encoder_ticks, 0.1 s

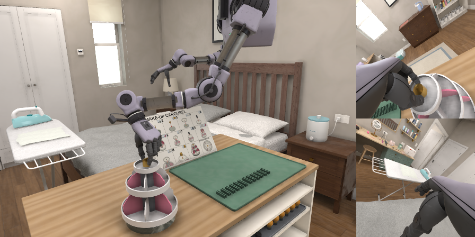R joints -23 54 126 19 -51 44, 439 -412 404, 19 2 -98, 98 -7 19, 96, tips 15 -12 123, 26 105 124, 5 106 125, -16 106 122, -40 102 103. L joints 23 4 63 -23 -112 131, 442 400 237, 0 0 -100, 73 -68 0, 13, tips 14 -27 125, 22 -66 126, 5 -43 74, -11 -40 66, -27 -38 59. Torso joints 737. Base. Camera 318 1201 603, 1 -96 -26, -100 0 -4
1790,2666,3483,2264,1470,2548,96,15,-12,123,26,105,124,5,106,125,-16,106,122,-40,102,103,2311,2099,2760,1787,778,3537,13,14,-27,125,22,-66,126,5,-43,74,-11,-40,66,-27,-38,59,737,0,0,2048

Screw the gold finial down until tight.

1789,2667,3483,2264,1470,2549,96,15,-12,123,26,105,124,5,106,125,-16,106,122,-40,102,103,2288,2093,2790,1755,803,3472,0,15,-35,123,21,-58,124,5,-43,71,-11,-40,63,-27,-38,57,737,0,0,2048
